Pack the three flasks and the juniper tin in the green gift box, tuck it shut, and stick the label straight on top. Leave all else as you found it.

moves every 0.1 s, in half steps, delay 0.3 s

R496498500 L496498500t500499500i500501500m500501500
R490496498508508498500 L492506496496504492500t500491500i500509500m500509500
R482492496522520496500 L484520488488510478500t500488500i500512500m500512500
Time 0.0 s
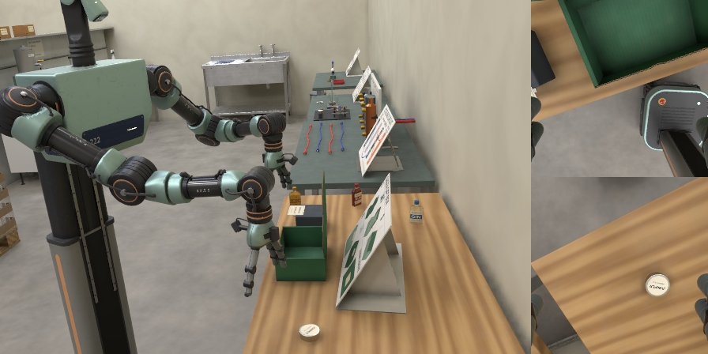C519 R488654515500600500550500586126t500425646i512574647m488574647e411595536 L497649641500600500450500413126t500575645i512426647m488426647e440604695

R472490494536532496500 L474530482480514468500t500489500i500511500m500511500
R464486494544540495500 L466536478474518464500t500491500i500511500m500511500
R460488492548542495500 L464540474470520464500t500493500i500511500m500511500
R464490494548540495500 L466536476468522470500t500494500i500511500m500511500
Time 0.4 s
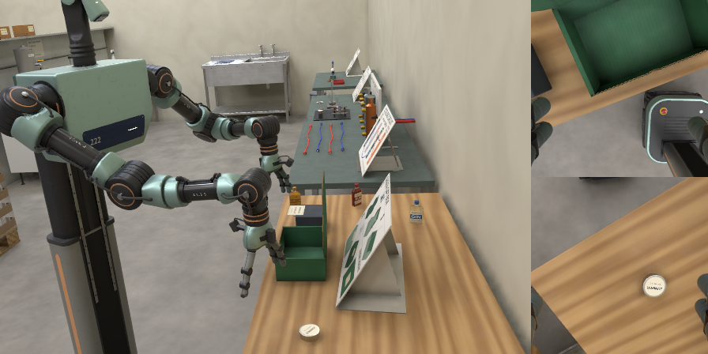C519 R486654515502599511559490580126t500425646i512574647m488574647e409597534 L496652640510599494446500416113t500566646i512436647m488436647e437601699

R466490494548540495500 L466532480466524474500t500494500i500511500m500511500
R468490494546538495500 L468528482466526478500t500494500i500511500m500511500
R474492496536528498500 L474520490472520484500t500493500i500511500m500511500
R482494498522516498500 L482508498482510490500t500492500i500505500m500505500
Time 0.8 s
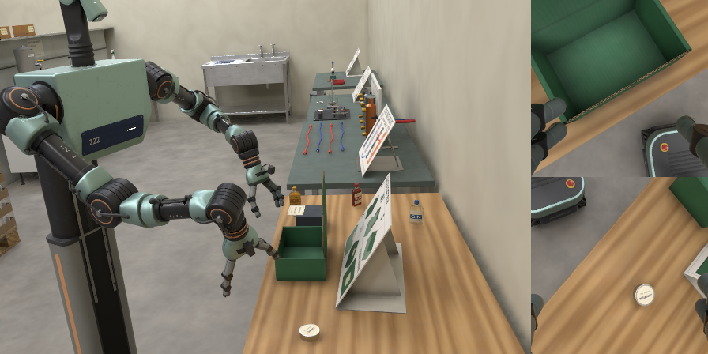C519 R479651514514590542579464550126t500425646i512574647m488574647e401605525 L489661634530590470433497426092t500557646i512448647m488448647e429586714

R490496498514510498500 L488502502488504494500t500491500i500505500m500505500
R490498498512510500500 L490502502490502494500t500491500i500504500m500504500
R490496498512508500500 L488502502490504494500t500491500
R488496500512508500500 L486500500490504494500t500497499i500506499m500506499
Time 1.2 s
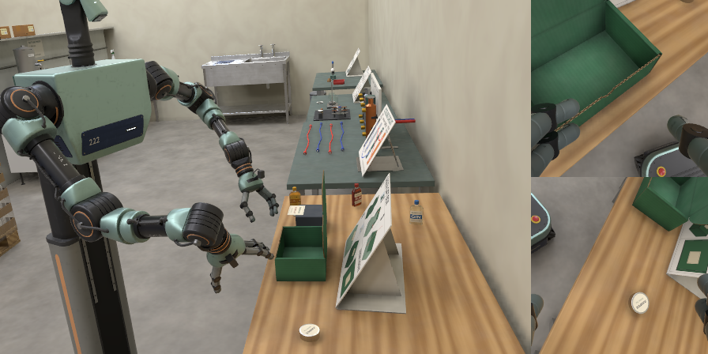C519 R474650514525578558585454526126t500425646i512574647m488574647e392611519 L485664632535580451424493435074t500549646i512458647m488458647e428578719

R488496498510508500500 L486500500490504494500i500501500m500501500
R490496498510510498500 L488500500490504494500t500499500
R490496498512510498500 L488502502490504494500t500498500
R490498500512508500500 L488500502490502492500
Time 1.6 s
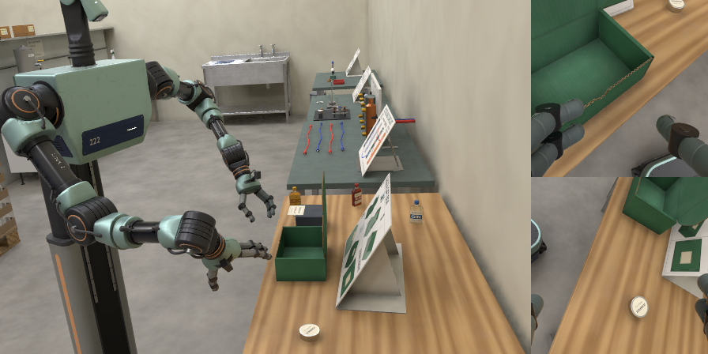C519 R473649514528573562587453517126t500425646i512574647m488574647e388612518 L483665632536575445423491437061t500541646i512462647m488462647e427576720

R490496498510508500500 L486500500490504494500
R488496498510510498500 L484502500490506496500
R488496498512510498500 L488500502490502492500
R484496498520516500500 L482500506484492484500
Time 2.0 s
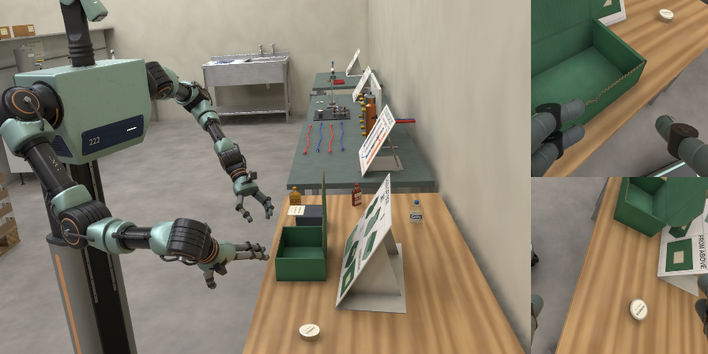C519 R472648514533567566587451506126t500425646i512574647m488574647e385614517 L481666632538568437420490440060t500540645i512462647m488462647e423577720

R476494498528522500500 L470500510478484476500
R472492498534526498500 L462496512476480470500
R472490498534528498500 L458494512476480470500
R470492498538532500500 L454494515478472470500
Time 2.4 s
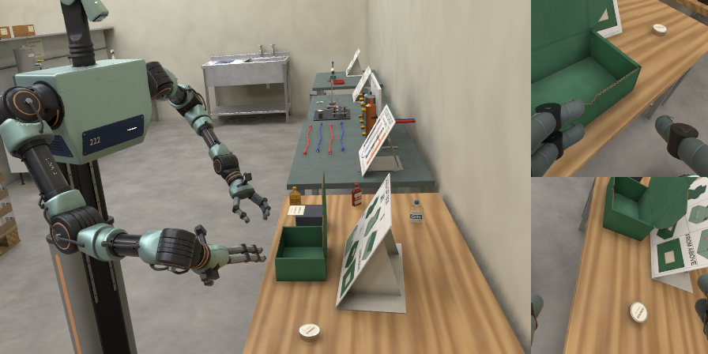C519 R469648514541559570587451490126t500425646i512574647m488574647e379617515 L478666633546557432421491439060t500539645i512462647m488462647e416580720

R468492498544534499500 L454494519482458468500
R466490498548536499500 L454492521486450466500
R462490498552540499500 L442488525488444468500
R458488499554542499500 L430482531490442470500
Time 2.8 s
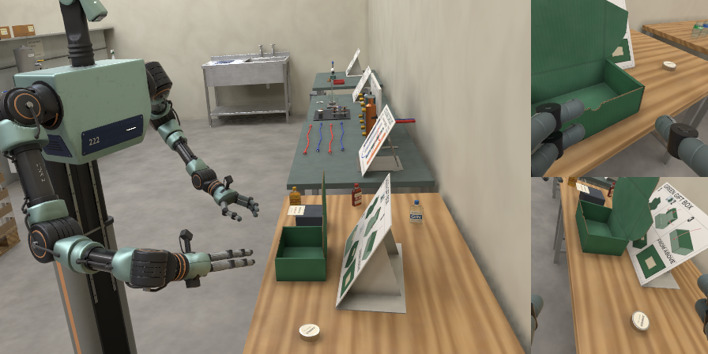C519 R464646513557539572581458459126t500425646i512574647m488574647e366622515 L470665636569533436433496426060t500539645i512462647m488462647e390590715

R458488501556540499500 L428478535490442472500
R466490502550536499500 L436478531494450480500
R478492502536528500500 L452484523496464488500
R490496502518514500500 L476492514498482494500
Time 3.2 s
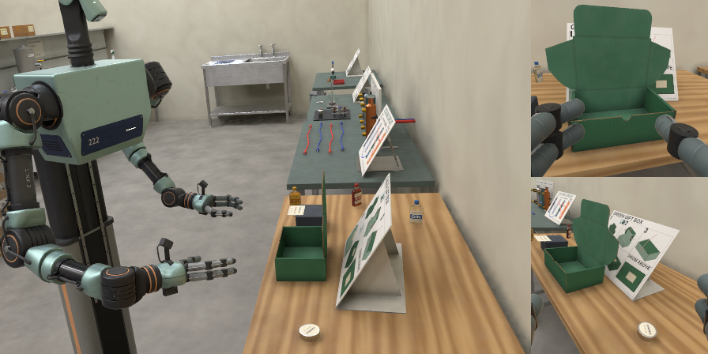C519 R456643513578513562563482424126t500425646i512574647m488574647e347626518 L457662643595508470470501405060t500539645i512462647m488462647e360598693

hold
hold
hold
hold
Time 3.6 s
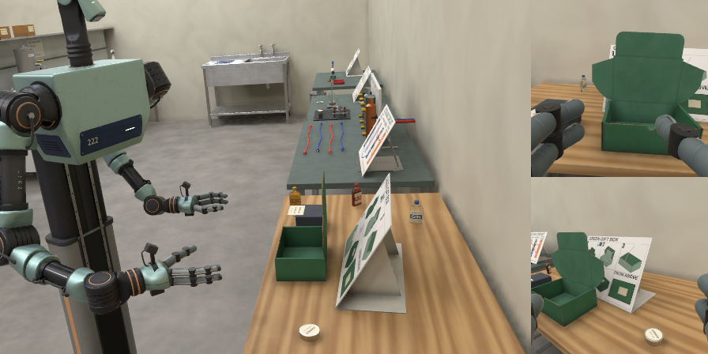C519 R452641512587501550550500413126t500425646i512574647m488574647e335627524 L449658647600500491491500400060t500539645i512462647m488462647e347597678

R498498502
hold
R498498502
R500498502
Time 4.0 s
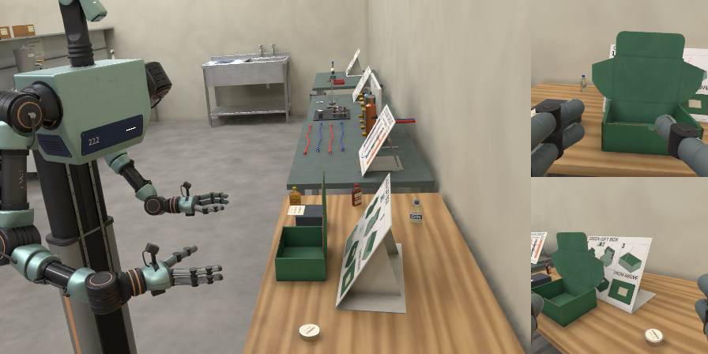C519 R452641512587500550550500413126t500425646i512574647m488574647e335627524 L449659648600500491491500400060t500539645i512462647m488462647e347597678

hold
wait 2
B500503499
B500511495
B500521491
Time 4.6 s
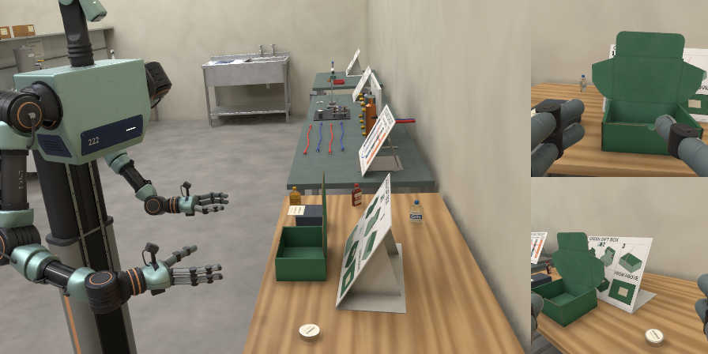C519 R452641513587501550550500413126t500425646i512574647m488574647e335627524 L449659648600500491491500400060t500539645i512462647m488462647e347597678

R502498508500500500500 B500531487
B500540483
R504496508 B500547480
B500555477
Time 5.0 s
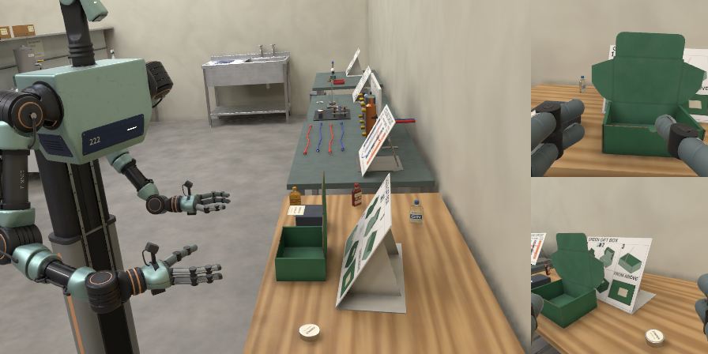C519 R452641514587500549549500413126t500425646i512574647m488574647e336627529 L451658649599500490490501401060t500539645i512462647m488462647e351597682

B501559475
B501563473
B501566471
B501569470
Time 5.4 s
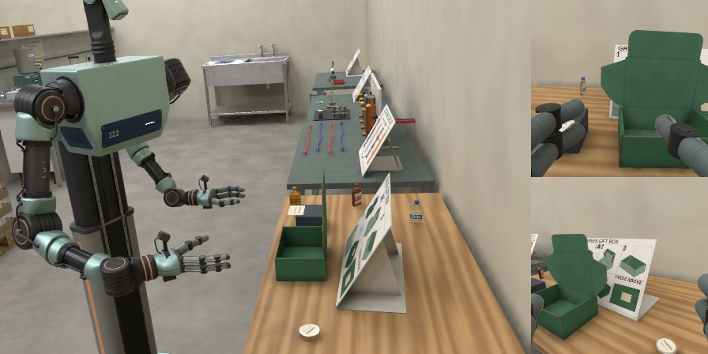C519 R457641527590500543543500410126t500425646i512574647m488574647e342627548 L465658662599500484484500401060t500539645i512462647m488462647e366597700

B501568471
B501567471
B501564472
B501557475
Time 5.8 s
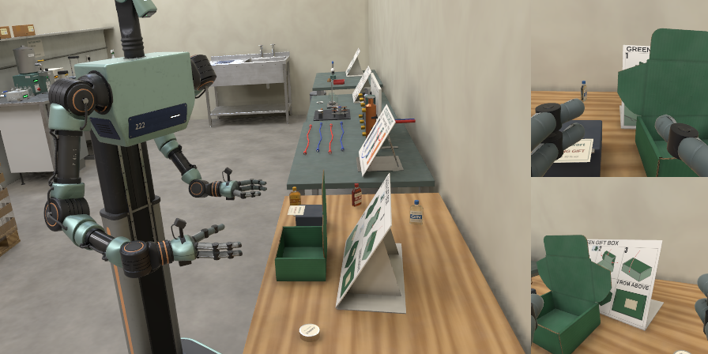C519 R465641543594500535535500406126t500425646i512574647m488574647e352627573 L484658677597500475475500403060t500539645i512462647m488462647e389597723

B500552478
B500545481
B500537484
B500529487
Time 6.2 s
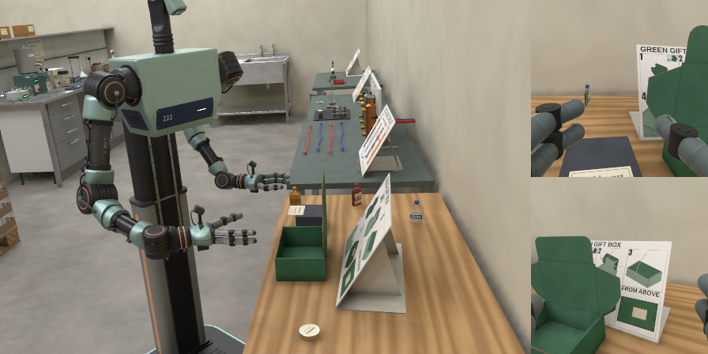C519 R475641559596500527527500404126t500425646i512574647m488574647e364627598 L505659691595500467467500405060t500539645i512462647m488462647e414597744

B500519491
B500509496
hold
hold
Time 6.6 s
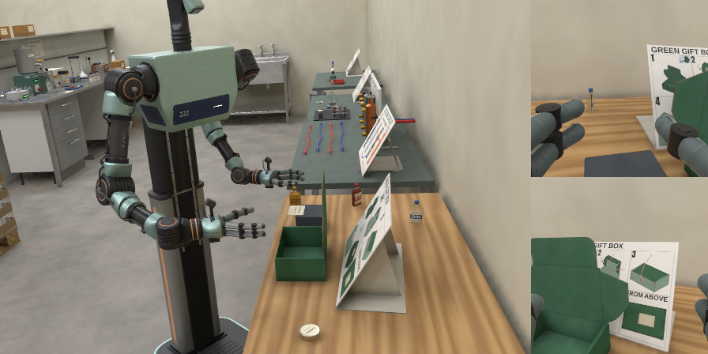C519 R482641568597500522522500403126t500425646i512574647m488574647e372627612 L518659698593500463463500407060t500539645i512462647m488462647e429597755

L515506514499504498500
L539518536499510496500
L563530559500520500500
L577536574504528507500
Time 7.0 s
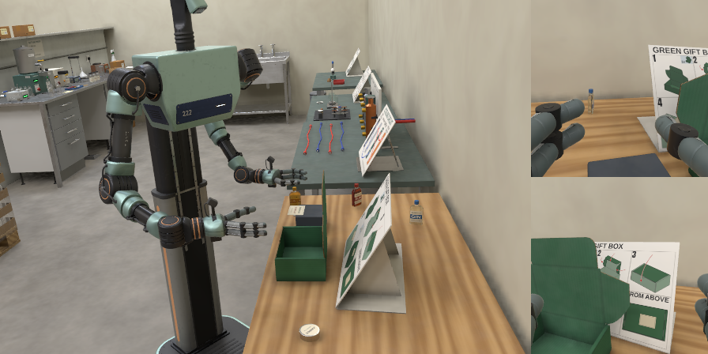C519 R482641568598500522522500402126t500425646i512574647m488574647e373627614 L519658698592500462462500408060t500539645i512462647m488462647e431597757

L582536579508530512500
L583534580511528513500
L579532575511524515500
L582532577514524517500
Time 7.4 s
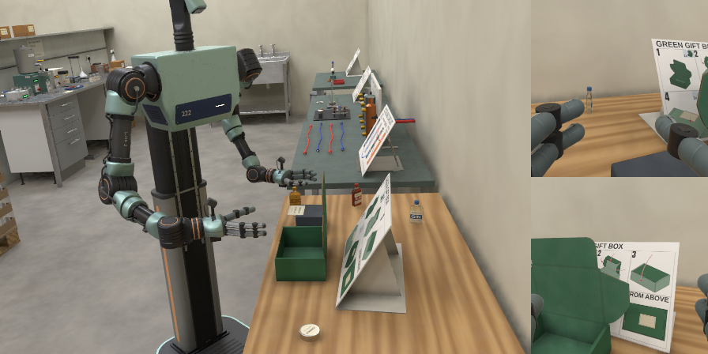C519 R482641568598500522522500402126t500425646i512574647m488574647e373627614 L531664709586501449449501414060t500539645i512462647m488462647e452597770

L583530576516522518500
L584530578521520519500
L583530576523518520500
L580526571526516521500
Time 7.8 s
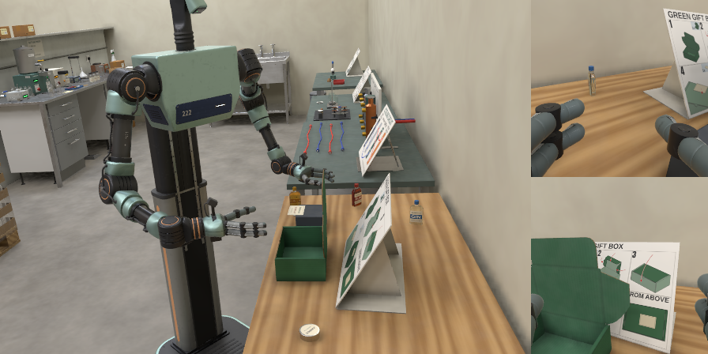C519 R482641568598500522522500402126t500425646i512574647m488574647e374627614 L549672726572515432432501427060t500539645i512462647m488462647e478591780

L565520557523512520500
L546514540519508515500
L524506522511504507500
hold
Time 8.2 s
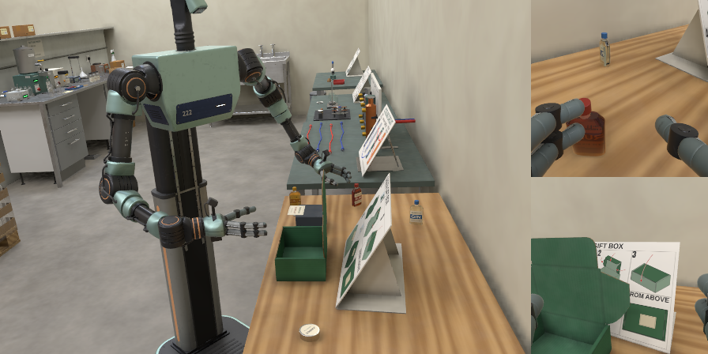C519 R482641568598500522522500402126t500425646i512574647m488574647e373627614 L565679740559534427422501437060t500539645i512462647m488462647e497587778

hold
hold
hold
hold
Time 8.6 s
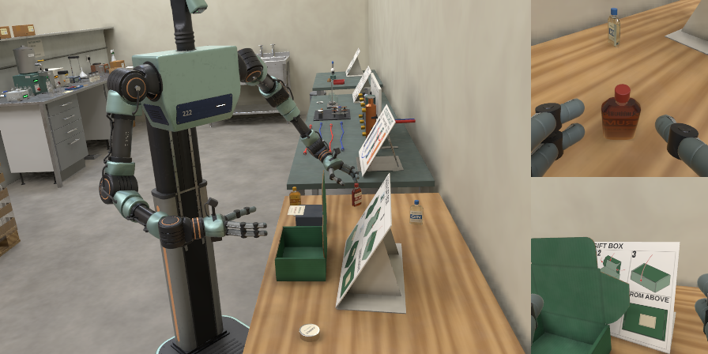C519 R482641568598500522522500402126t500425646i512574647m488574647e373627614 L574682748551547428418500442060t500539645i512462647m488462647e502588776

hold
L497498499
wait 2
L500510494500498500500
L505524488500496500500
